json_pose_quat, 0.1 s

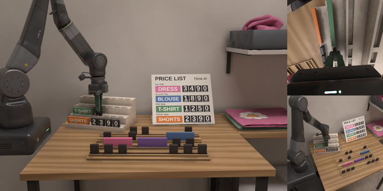R 391 158 891, 0 0 -100, 31 95 0, 11. Base. Camera 572 -1167 1225, 2 98 -20, 100 -3 -1
{"arm": {"position": [0.391, 0.158, 0.891], "rotation": [0.000, 0.159, 0.987, 0.001], "gripper": 0.011}, "base": [0.000, 0.000, 0.000]}

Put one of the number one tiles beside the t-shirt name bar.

{"arm": {"position": [0.390, 0.158, 0.886], "gripper": 0.000}}
